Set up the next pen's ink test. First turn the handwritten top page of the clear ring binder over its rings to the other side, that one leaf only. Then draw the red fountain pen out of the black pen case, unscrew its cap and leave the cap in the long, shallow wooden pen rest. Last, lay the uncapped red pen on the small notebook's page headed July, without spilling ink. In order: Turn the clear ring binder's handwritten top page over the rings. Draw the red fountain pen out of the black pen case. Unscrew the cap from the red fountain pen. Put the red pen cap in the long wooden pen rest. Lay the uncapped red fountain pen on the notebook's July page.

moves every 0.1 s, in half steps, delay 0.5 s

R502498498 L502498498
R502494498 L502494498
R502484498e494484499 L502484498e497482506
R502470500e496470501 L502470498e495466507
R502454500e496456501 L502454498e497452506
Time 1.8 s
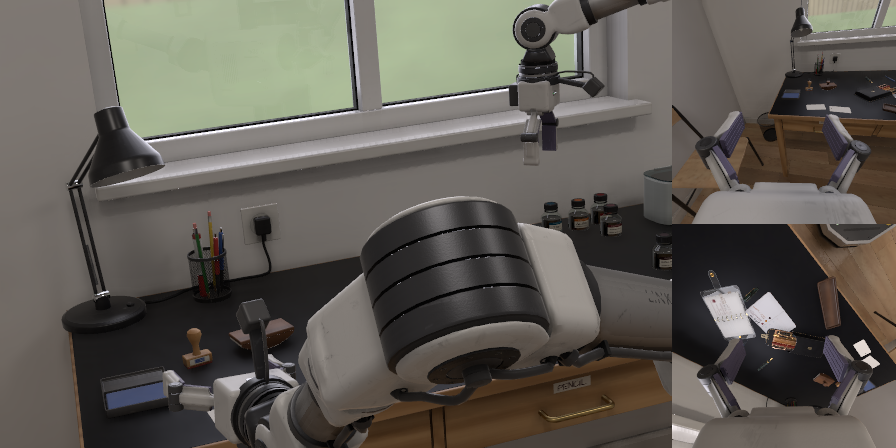C516 R580596646500600500453500412096e649522614 L460607483454507589589511545096e514552384

R502444498e494450497 L502442498e502450500
R502444498e495450495 L502442498e502450500
R502448498e494452497 L502448498e499450504
R502454500e494454501 L502454498e497452506
R502454500e496454501 L502454498e495452505
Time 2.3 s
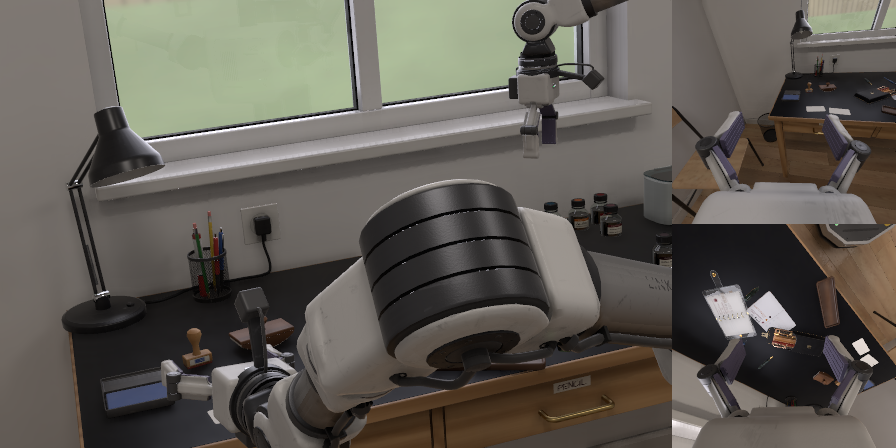C516 R580590646500600500453500412096e649517614 L460602483454507589589511545096e515547383

R502454498e496454501 L502452498e497450506
R502450498e496452499 L502450498e497448506
R502452498e494452499 L502450498e497448508
R502452498e494452501 L502452498e497450508
R502456498e496454501 L502454498e495450507
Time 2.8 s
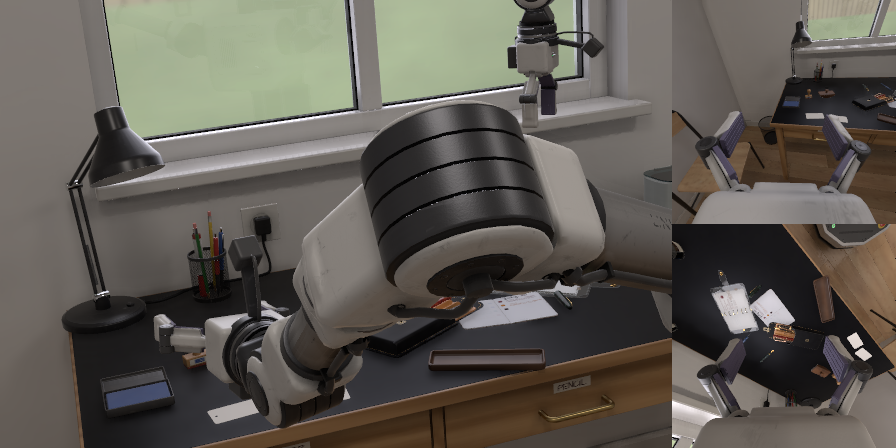C516 R580578646500600500453500412096e649505614 L460590483454507589589511545096e515536383

R502460500e495456503 L502460498e492450511
R502474500e495466505 L502472498e490460513
hold
hold
R502498498
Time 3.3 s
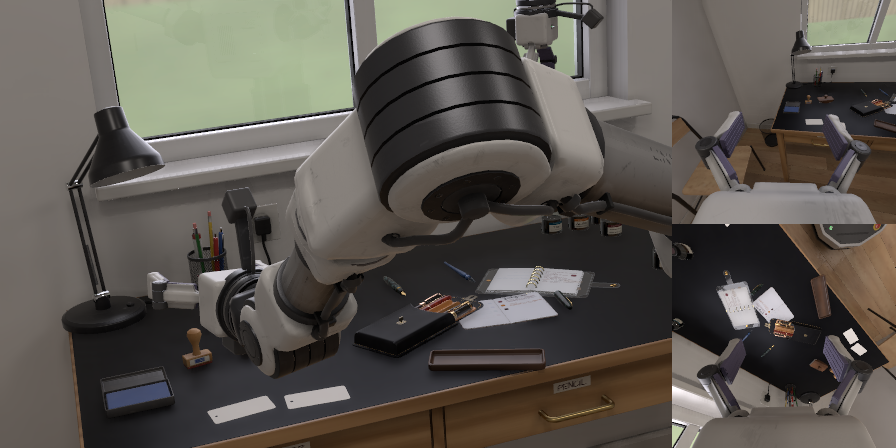C516 R580566646500600500453500412096e649494614 L460578483454507589589511545096e515524383

hold
hold
R497524506495514507495 L504498499
R488550512490528513491
R485566518486536516500
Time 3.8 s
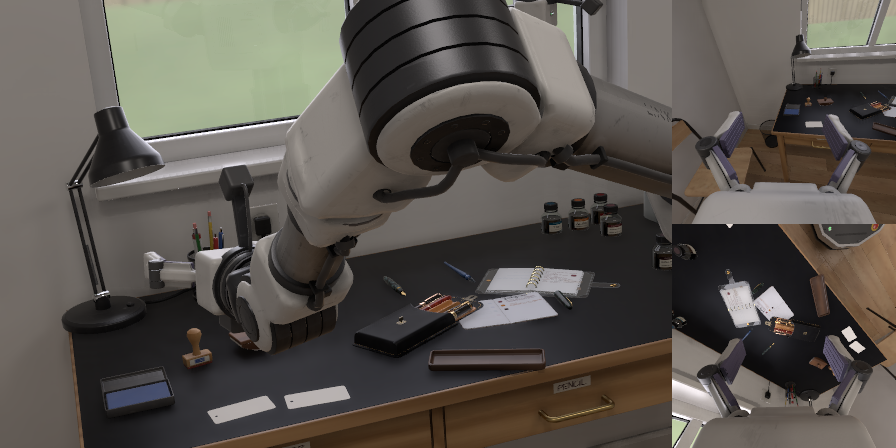C516 R579563646500600500453500412096e649490615 L460575483454507589589511545096e514519384

R483566520486536516495
R484562516486536516500
R484560514488536514495
R484558512488536514500
R484558512488538514495
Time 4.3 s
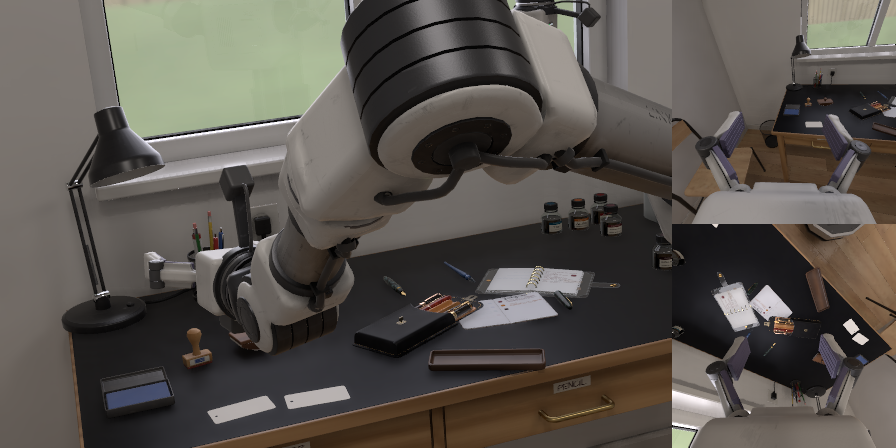C516 R577571648493600495441492420087e650495620 L460575483454507589589511545096e514519384

R484556512486538514500
R484554512486538514496
R484554512488538514500
R486552512488538512495
R488550512488538512500
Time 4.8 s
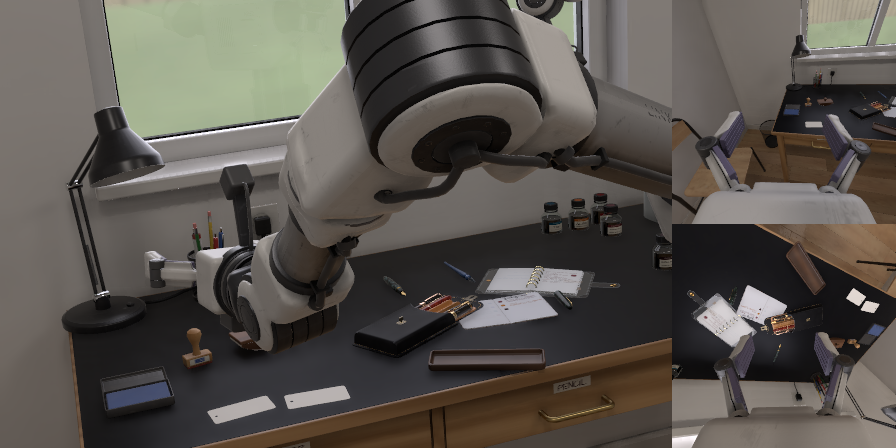C516 R573587652478597487421475444072e652507628 L460575483454507589589511545096e514519383

R488548512488538512495
R490546513488538512500
R490546513488538512496
R492546515488538512500
R494542515488538512495
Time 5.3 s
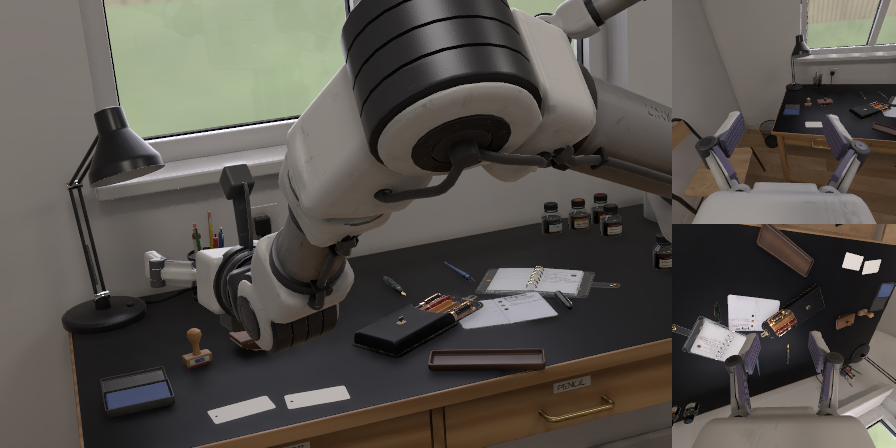C516 R569600656464592486411461475063e653517634 L460575484454507589589511545096e514519383

R496540516488538512500
R498540516488538512496
R500540516488538512500
R501538518488538512500
R501536518488538512500
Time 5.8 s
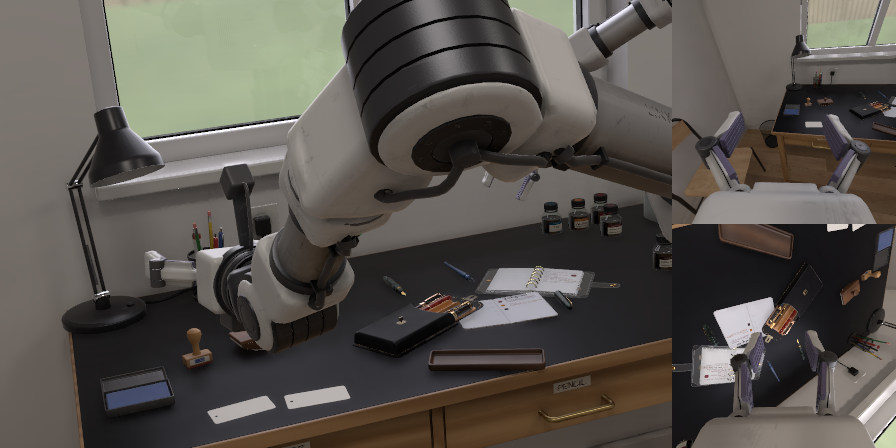C516 R566612660451587490413452509049e655526637 L460575484454507589589511545096e514519383

R503536519488538511500
R508534517488538511500
R510532517490538513500
R511532520490540513500
R514532518488538512500
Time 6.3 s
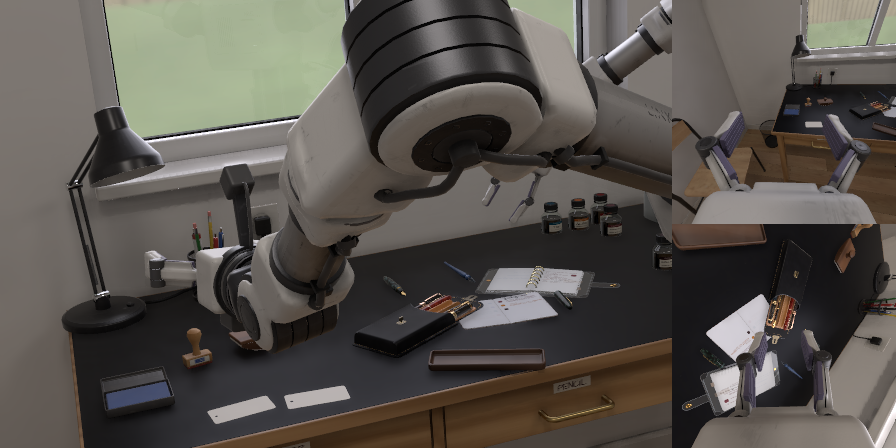C516 R565623665440580498426446541045e656533639 L460575484454507589589511545096e514519383

R514526516488534511500
R514522512491528509500
R514518512493526507500
R516522514493528509500
R518524515490532513500e494512503 Le497496506
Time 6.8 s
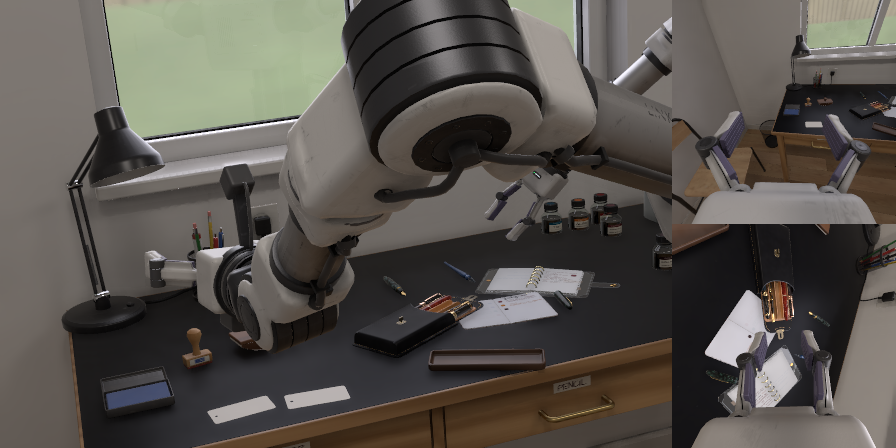C516 R567632670434574511449446567045e657539640 L460575484454507589589511545096e514519383

R522526515488536514500
R524524515488536514500
R530530516488538512500
R530526516490536513500
R534526515488536514500
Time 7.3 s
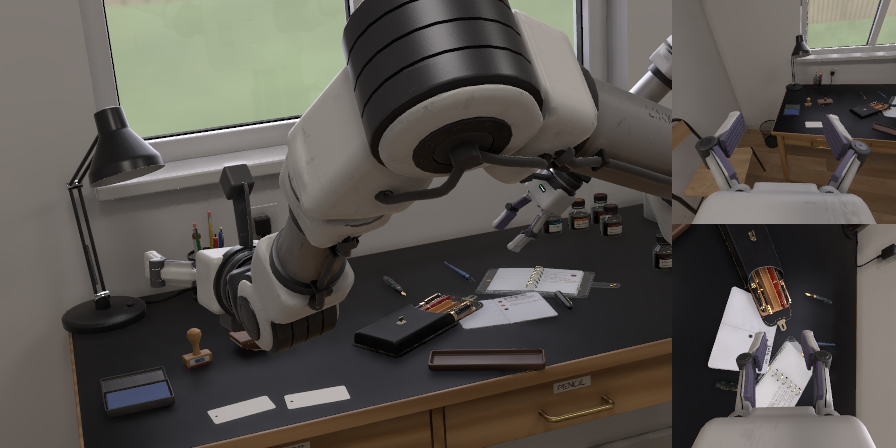C516 R570638674432570522473448581045e658543641 L460575484454507589589511545096e515520383

R534524515488536514500
R537526513488536514500
R537524511490536515500
R541526510490536515500
R543526510490536515500
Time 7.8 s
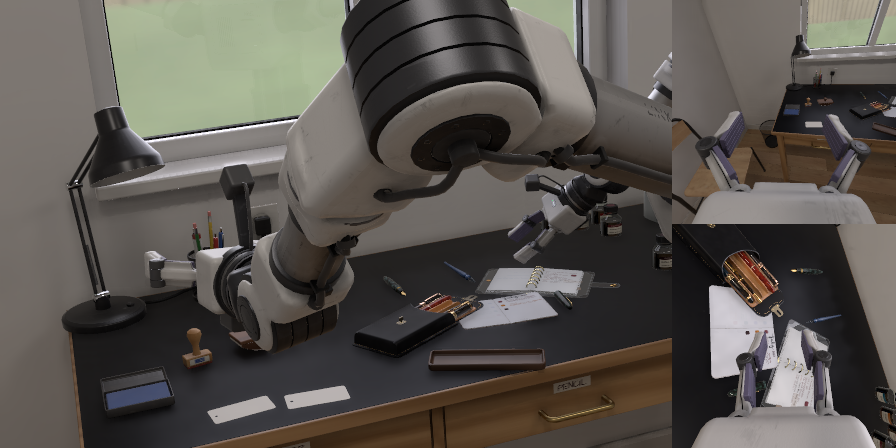C516 R576645678433565535505456590045e657547641 L460575484454507589589511545096e514519384

R545524508490536515500
R548524507490536517500
R550526503488538516500
R550524503490536517500
R555526499490536515500
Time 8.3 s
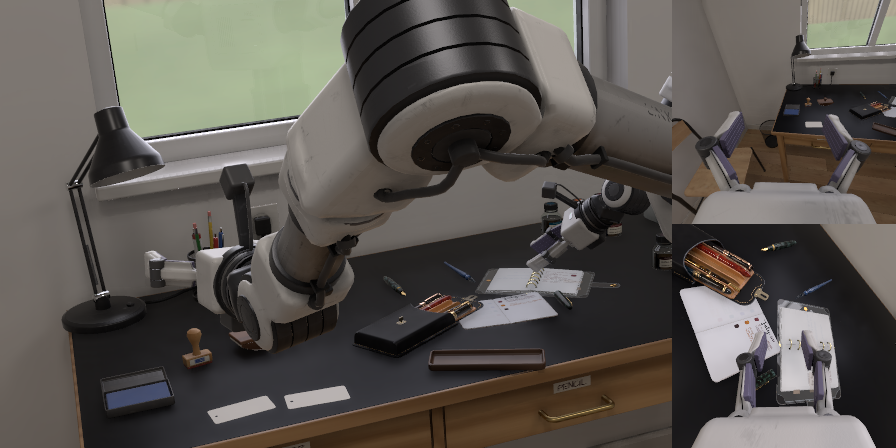C516 R586652682437561549537468587045e656550642 L460575484454507589589511545096e514519384

R555524497490534515500
R539516497493524509500
hold
R502498498500502500500
R500498498
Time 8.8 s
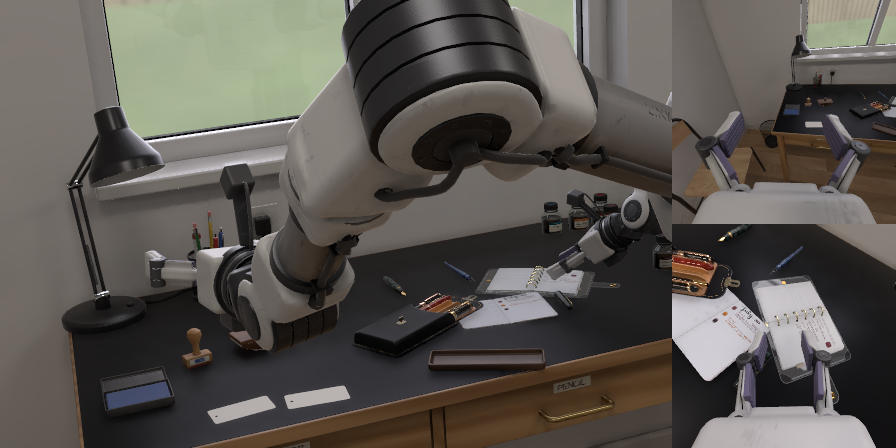C516 R598659683446557561565483574045e654554642 L460575484454507589589511545096e514519384

hold
hold
hold
hold
R500496498
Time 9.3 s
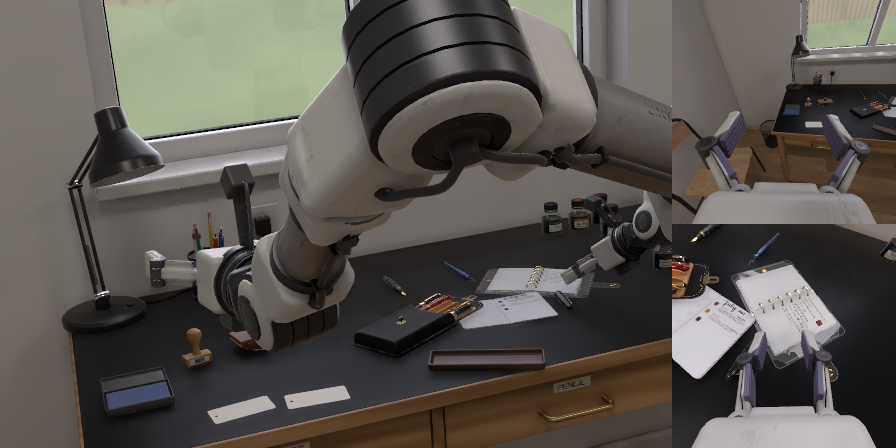C516 R602661683450557565574489567045e654555643 L460575484454507589589511545096e514519384

hold
hold
R502496498
hold
hold
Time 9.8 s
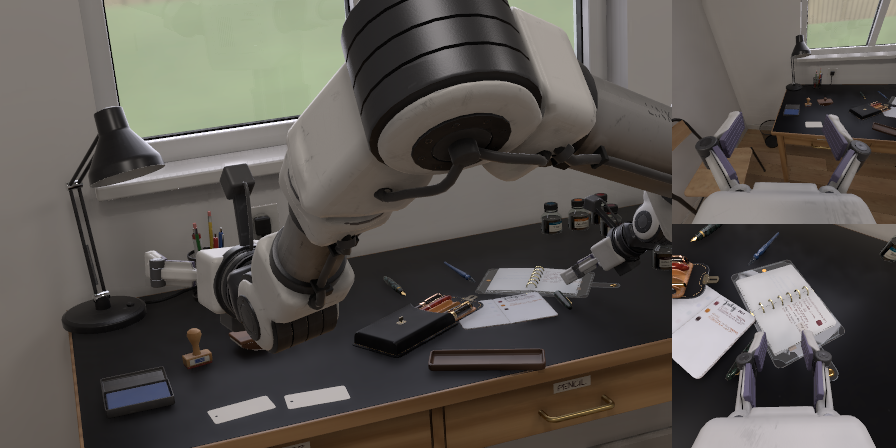C516 R602661683450557565573488567045e654555643 L460575484454507589589511545096e514519384

R504512499
R506526497500502500500
R506532499
R502528498
R502520498
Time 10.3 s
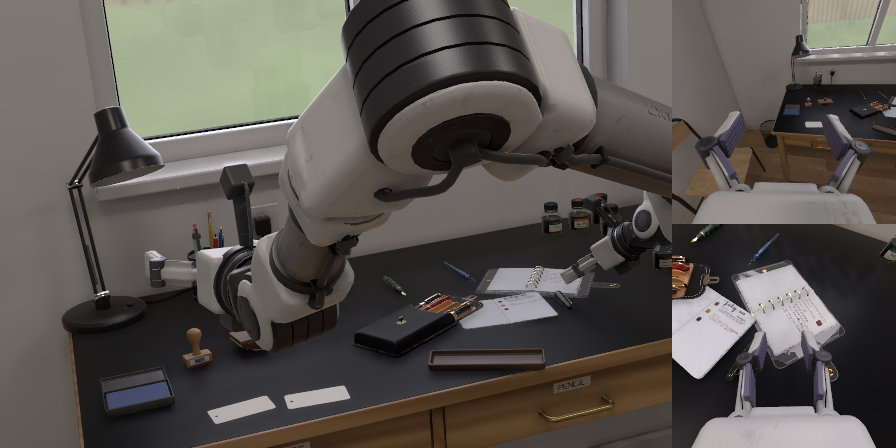C516 R602661683450557565573488567045e654555643 L460575484454507589589511545096e514519384

R500512498
hold
R500500498
hold
hold
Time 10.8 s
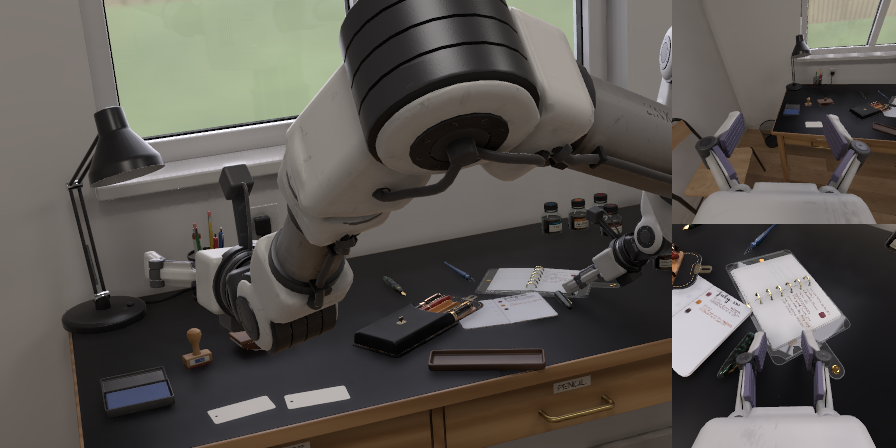C516 R603667683450557565574489566045e641559644 L460575484454507589589511545096e514519384

R503498505
R507496509
R507494511502498498500
R505492509505494495500
R501488506512486486500
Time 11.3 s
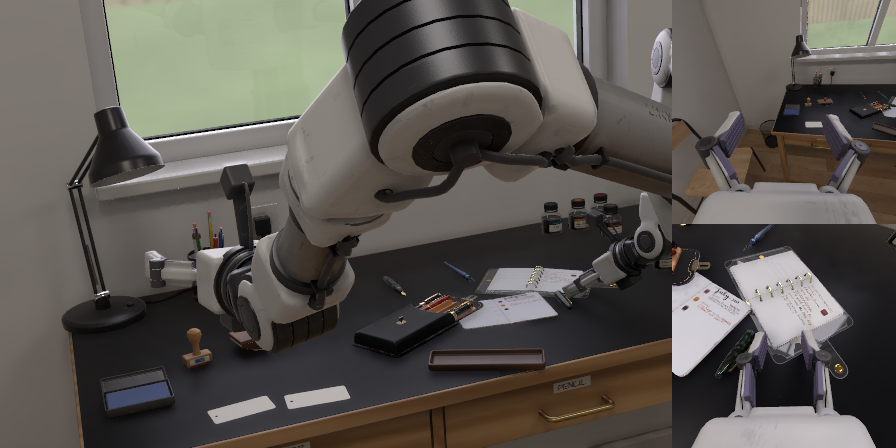C516 R603668683450557565574489566045e640559644 L460575483454507589589511545096e514519384

R497482506517480478500
R495482505522478473500
R495482505522476473500
R495482503522476473500
R495480503520476472500
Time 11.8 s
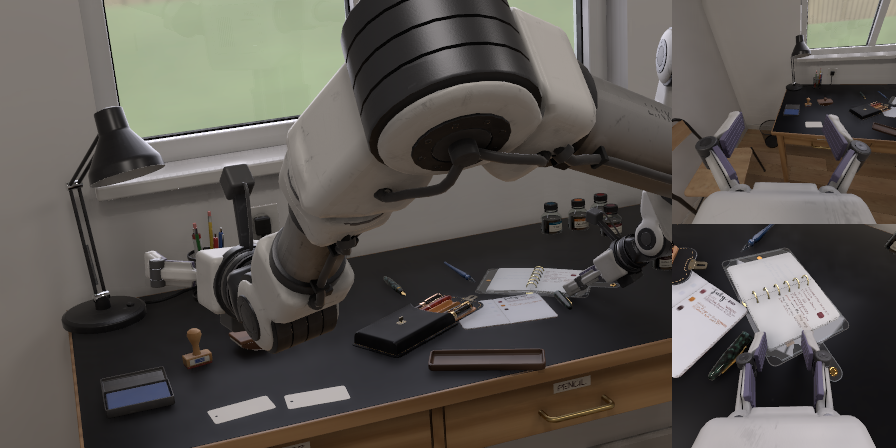C516 R604667685450557565570483569045e643558644 L460575484454507589589511545096e514519384

R495482503520476472500
R494482503522476473500
R494482501522476473500
R494482501522476473500
R494482501520476472500
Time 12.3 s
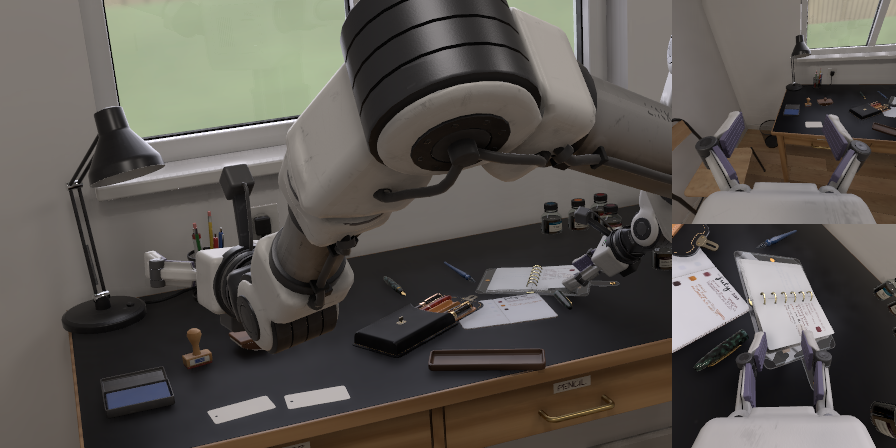C516 R602663686451557565549456575045e648556643 L460575484454507589589511545096e514519384

R494482501520474472500
R492480503520476472500
R490480503522476473500
R488478502522476475500
R488476502519476476500
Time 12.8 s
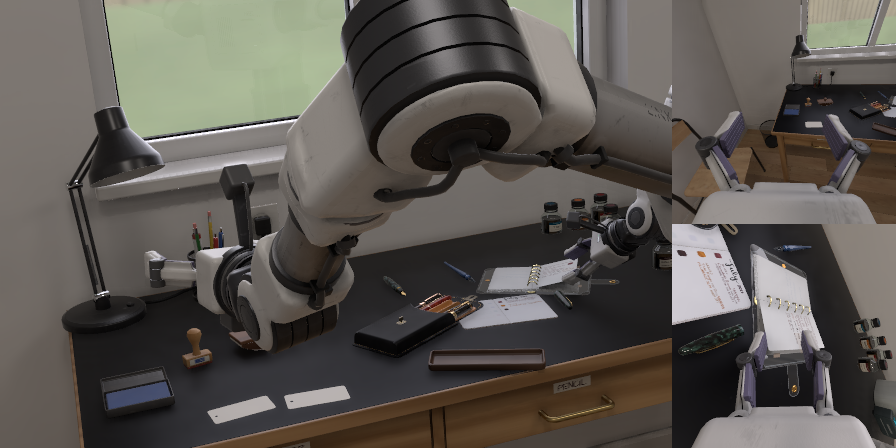C516 R600659687451557565520434573045e652554643 L460575484454507589589511545096e514519384

R481470507515482482500
R474466511510488487500
R464462515501492492500
R455462518495494495500
R445466521490494497500
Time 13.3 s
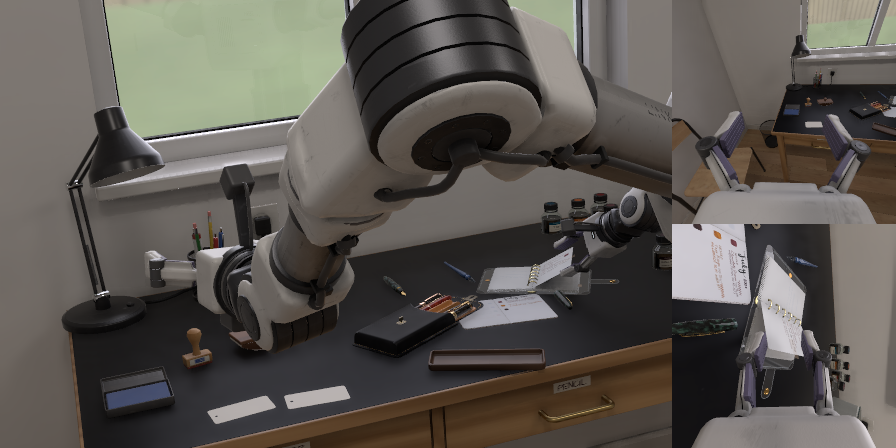C516 R598655688450557565489421561045e657553642 L460575484454507589589511545096e514519384

R438474522490494499500
R432486523490494497500
R431500521488494496500
R435514517489494494500
R443522514489496494500
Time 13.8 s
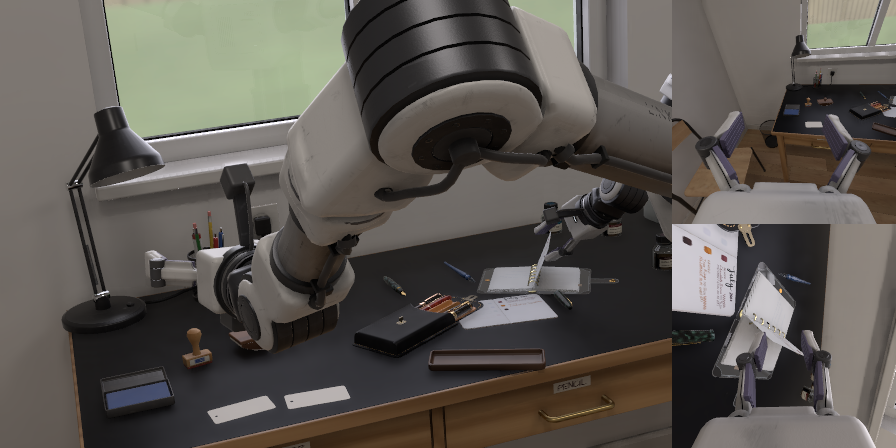C516 R588647692450561562479422559045e654547642 L460575484454507589589511545096e514519384

R465516507
hold
hold
R504496499
hold
